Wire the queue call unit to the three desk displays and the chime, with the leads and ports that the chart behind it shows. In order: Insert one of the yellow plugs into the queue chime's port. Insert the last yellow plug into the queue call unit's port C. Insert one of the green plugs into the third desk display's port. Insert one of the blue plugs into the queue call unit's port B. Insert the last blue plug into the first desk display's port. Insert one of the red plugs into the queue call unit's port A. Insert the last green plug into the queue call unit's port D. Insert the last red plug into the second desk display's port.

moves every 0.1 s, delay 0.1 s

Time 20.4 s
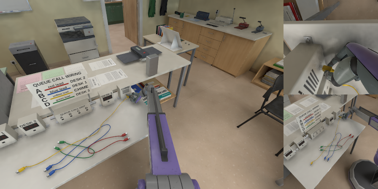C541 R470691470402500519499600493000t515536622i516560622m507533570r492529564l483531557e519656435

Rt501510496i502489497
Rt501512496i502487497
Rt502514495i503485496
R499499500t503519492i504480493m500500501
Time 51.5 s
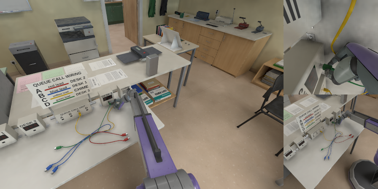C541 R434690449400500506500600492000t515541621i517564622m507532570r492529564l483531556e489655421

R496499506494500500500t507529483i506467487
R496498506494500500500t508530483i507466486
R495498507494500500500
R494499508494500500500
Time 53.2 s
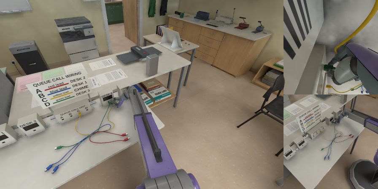C542 R434695447400502505501597475000t511544620i515565623m507533570r492529564l483531556e488660424

hold
hold
R501498498
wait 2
R502499497t506523488i505472491r500500499
R502500497t502508497i501490498
R502500497t500500499i500501500r499500500
Rt500500499r499500500
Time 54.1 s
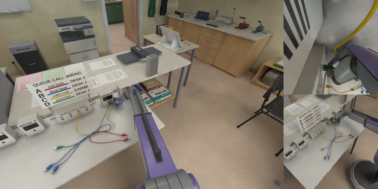C542 R434695446400502505501597475000t512542621i515565623m507533570r492529564l483531556e489660423

Ri500501500r500500499
Rt500501499i500501500r500500499
Rt500499499i500503500
Rt501492500i500506500m500500503r500500503l500499504
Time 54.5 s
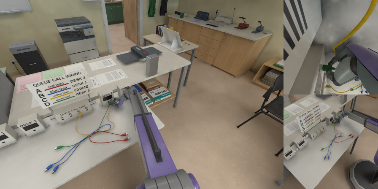C541 R433690451400502505501597475000t512540620i515567623m507532570r492529564l483531557e488655428

Rt502487501i499504500m500502507r500499505l500500505
Rt503489502i500501500m499503512r500502509l500501509
Rt502494501i500498500l500501505
R503498499501499500500m500502505r500501504l500500506
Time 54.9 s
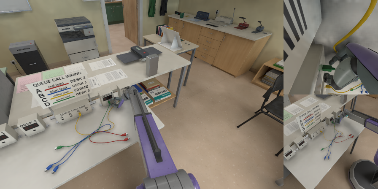C541 R433690451400502505501597475009t514528621i515571623m506535581r492530573l482531564e488655428

R515495499504497501500i500497500m500501503r499501503l500500505
R525491499507494502500i500497500m500501503r499501503
R524486500511491503500
R516483500513489504500m500501502r500501501l500501502
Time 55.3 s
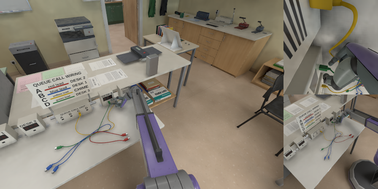C541 R441687450400500497500599485009t515528621i515567623m506536584r491531577l482531569e495653428

R507484497514488504500m500500502r500500501
R502486492515487504500m500500502
R495489485515487505500l500501501
R490491478515487505500
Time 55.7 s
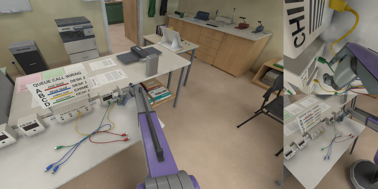C541 R442681447402497478495600506009t515528621i515567623m506536586r491531579l482532570e496650428

R486493472515487504500
R483494468515488504500
R481496465514488505500
R480496463514487505500
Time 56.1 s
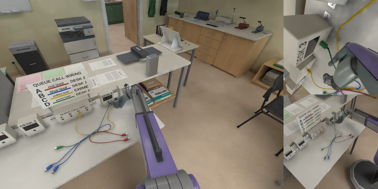C541 R435679433408497460486596525009t515528621i515567623m506536587r491531579l482532570e491649419

R478497461515487504500
R477497460515487504500
R477497459515487504500
R476498458515488504500
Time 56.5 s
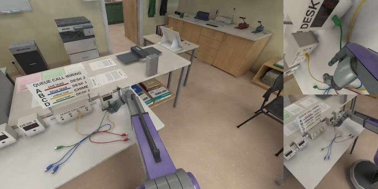C541 R426684412418503443474587542009t515528621i515567623m506536587r491531579l482532570e483654403

R475498456515488504500
R474498456514487504500
R474499455514487504500
R474499454514487505500
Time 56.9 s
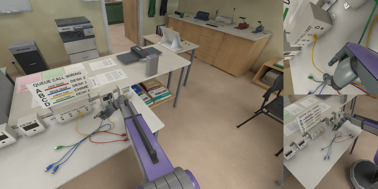C541 R415684393429512431461575553009t515528621i515567623m506536587r491531579l482532570e473653389

R474499454515487505500
R474499455515488504500
R474500456515488504500
R475500457514487504500
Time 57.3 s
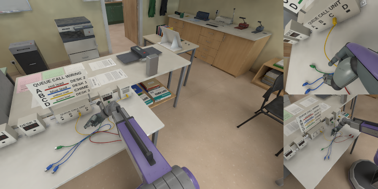C541 R404684374441525423446560560009t515528621i515567623m506536587r491531579l482532570e463652374

R476501459514487504500
R477501460515488505500
R478501462515488505500
R479502463514488504500
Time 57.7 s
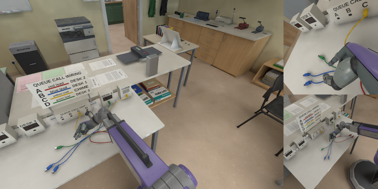C541 R394685357454538420432543560009t515528621i515567623m506536587r491531579l482532570e453651361

R480503465514487504500
R482504467514488504500
R483504470515488505500
R484505472515487505500
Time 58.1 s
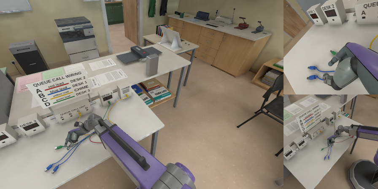C541 R386688343466553422420526553009t515528621i515567623m506536587r491531579l482532570e445650351

R486507476515487504500
R489508479514488504500
R493510485514488504500
R495510490513489504500
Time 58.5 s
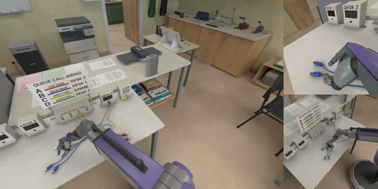C541 R381692334476567430410511541009t515528621i515567623m506536587r491531579l482532570e438651344

R498506495508493503500
hold
hold
hold
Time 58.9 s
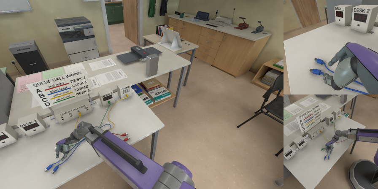C541 R381694333479572434407506536009t515528621i515567623m506536587r491531579l482532570e437652343

R501500500
hold
R501500501
hold
R501500501
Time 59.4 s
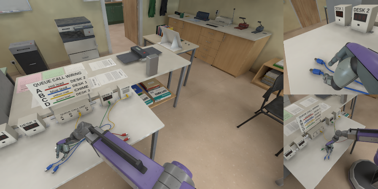C541 R381695333479572434407506536009t515528621i515567623m506536587r491531579l482532570e437653344

hold
hold
R501499498
R497502489501499500500
R492505479501497500500
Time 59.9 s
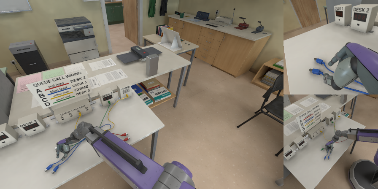C541 R381695333479572434407506536009t515528621i515567623m506536587r491531579l482532570e436653342

R491509477
R493511481500498500500
R496512488
R498512494
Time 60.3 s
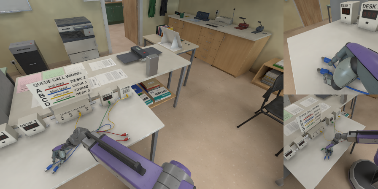C541 R377699324482572433406506533009t515528621i515567623m506536587r491531579l482532570e433657337

R500507498
hold
hold
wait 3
R501498500
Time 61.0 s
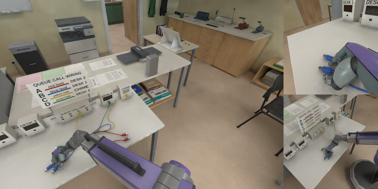C541 R377702323481572433406506533009t515528621i515567623m506536587r491531579l482532570e433658336

hold
hold
hold
R501500501501499500500t501502501i500498500
R501501501t500504501i500497500
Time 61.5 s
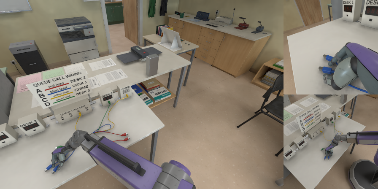C541 R376702323482573434406506532008t515528622i515567623m506536587r491531579l482532570e433658336

R501501500i500497500
R501501500t500505500i500496500
R502501500t500505499i500495499
R502501500t500505500i501495499
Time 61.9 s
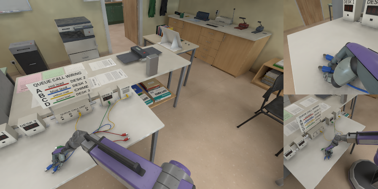C541 R377703323482573434405506532000t515534622i516562622m506536587r491531579l482532570e432659336

R503500500t500504500
Rt500502499i500499500r500500499
R503499499t501509496i501491498m500499497r500499497l501499498
Rt502515493i503483495m500498496r500499496l502499496
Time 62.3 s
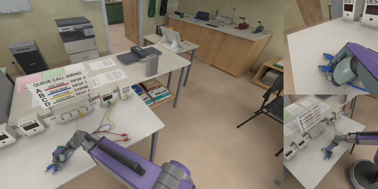C541 R377703323482573434405506532000t515536622i516561622m506536586r491531578l482532570e433659336

Rt502519492i503480493m500498496r500499496
R502499500t502519492m500498496r500499496l502499496
Rm500498496r500499496l501499496
Rm500499496r500499496l501499496
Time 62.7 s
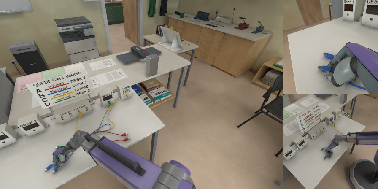C541 R378703323482573434405506532000t515537621i516559622m506533581r491530574l483531564e433659336

Rm500499496r500499496l501500496
Rm500499496r500499496l501500497
R501497501499501500500m500499496r500499496l500500497
R501487504495505500500m501499496r500499496
R502477509490509499500m501500496r500500496l500500498
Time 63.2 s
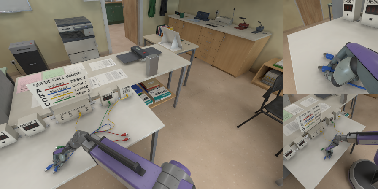C541 R377701323480571432406507535000t515537621i516559622m507532574r492528568l483530559e434658336

R502476514487511498500
R502481518486513498500m500500497r500500497l500501499
R502486520486514498500
R502489521486514498500
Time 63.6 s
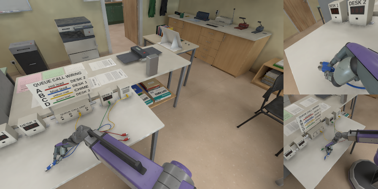C541 R378693330469558424414518548000t515537621i516559622m507532571r492528565l483531557e437654341

R502492522486514499500m500501499r500501497
R502494522486513499500
R502494522486513498500
R502495522486514498500
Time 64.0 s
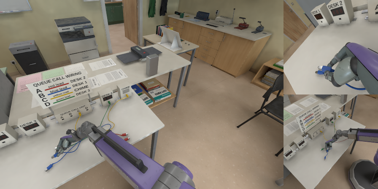C541 R377689339455543421426531559000t515537621i516559622m507533570r492529564l483531556e440655347

R503496523486514498500
R503497523486514498500
R502498523486514498500
R502499522486514498500
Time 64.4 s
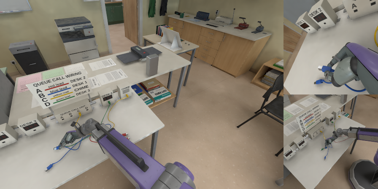C541 R377688349441528425440546565000t515537621i516559622m507533570r492529564l483531556e443656351

R502499522486513498500
R502499523486513498500
R502499523486514498500
R502500522486514498500
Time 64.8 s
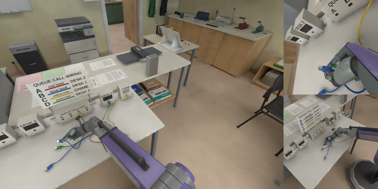C541 R377687359427515433454562564000t515537621i516559622m507533570r492529564l483531556e445658356

R502500522486514498500
R501500522486513498500
R501500521486513498500
R501500521486514498500
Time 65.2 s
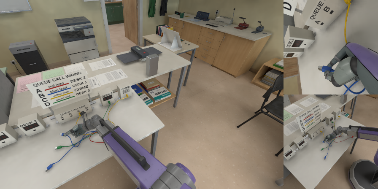C541 R377687368416505446468576557000t515537621i516559622m507533570r492529564l483531556e446658359

R502500521486514498500
R501500521486514498500
R501501520486514498500
R500501519486514498500
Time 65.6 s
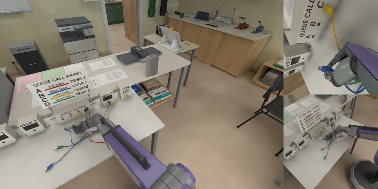C541 R377688378407498464481587545000t515537621i516559622m507533570r492529564l483531556e446658362

R500501519486513498500
R500501519486513497500
R500502518486513497500
R499502517486514498500
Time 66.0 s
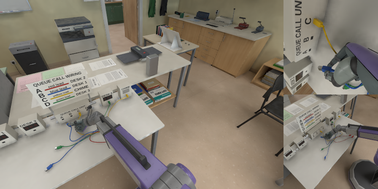C541 R376689387401496484492596528000t515537621i516559622m507533570r492529564l483531556e444658365

R499502517486514498500
R498503516486514498500
R498505515486514498500
R497506514486514498500
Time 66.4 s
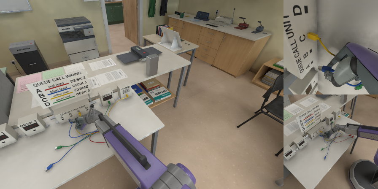C541 R375691394400498505498600509000t515537621i516559622m507533570r492529564l483531556e441657367

R497507512486514498500
R497507510487512498500
R498504506492508499500
R500501502497503499500
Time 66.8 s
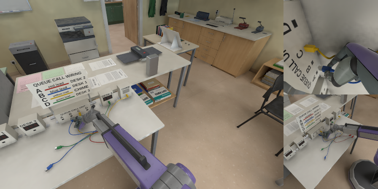C541 R374694399402502521501600492000t515537621i516559622m507533570r492529564l483531556e438657369

hold
R501499500500500500500
hold
R500501503499499501500
R498503506499499502500
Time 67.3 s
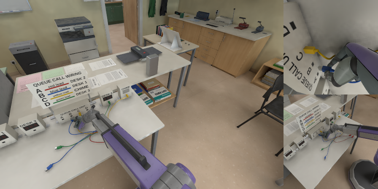C541 R373694399402503522501600491000t515537621i516559622m507533570r492529564l483531556e437658370

R497504509499499502500
R497504508499499502500
R498503506499499501500
R498500505
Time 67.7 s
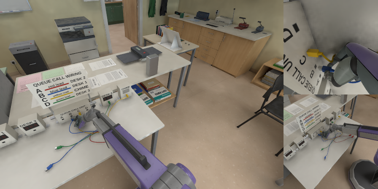C541 R372696403402501520499599490000t515537621i516559622m507533570r492529564l483531556e436660374

R498499504
R498499504
R498499504
R499498504
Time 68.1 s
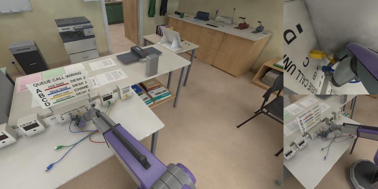C541 R371696405402501520499599489000t515537621i516559622m507533570r492529564l483531556e435660376

hold
R500499501
hold
hold
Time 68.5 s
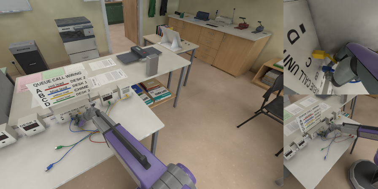C541 R370696405402501520499599489000t514537621i516559622m507533570r492529564l483531556e435660376

hold
R499498502498500501500t504522490i504477491r500500499l501500501
R498498505495500501500t505531483i506468485
R497498506494500501500t506532482i507467484
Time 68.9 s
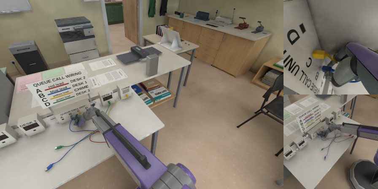C541 R370696406402501520498599486000t514538621i517559622m507533570r492529564l483531556e434660378

R497498507494500502500t506532482
R496498507494500502500i507466484
R495498508494500502500
R494498509494501502500
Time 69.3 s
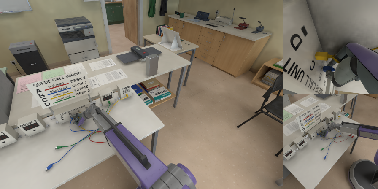C541 R369696408402501519497597477000t512540620i516561622m507533570r492529564l483531556e433661382

R494498509495501502500t508531483i507464483
R495497507497500501500
hold
hold
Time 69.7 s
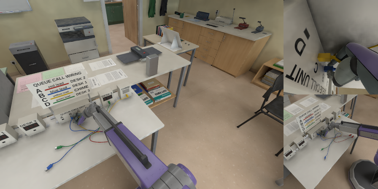C541 R368696409402502519496596472000t509541619i516561622m507533570r492529564l483531556e433661385

R498498502
R501498500500500501500
R501498499
R502498499
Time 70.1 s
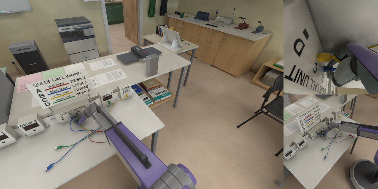C541 R369696408402501519496596471000t510540620i516561622m507533570r492529564l483531556e434661384

hold
hold
R502499499t509530483
R502500498t507521489i504473489m500500504r499500502l501500503
Rt505503498i501491498m499501511r499500503l501499507
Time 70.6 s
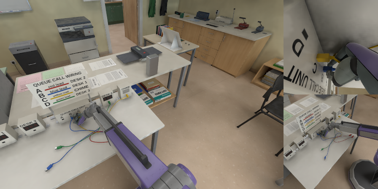C542 R369698405402501518496596472000t511540620i517560622m507533571r492529565l483531557e434662381

Rt504490501i498505500m499503511r499501509l499501509
Rt504489502i498508501m499503511l499502511
Rt504489502i498508501m500503508r500501504
Rt501495501m500501505r500501503l500501505
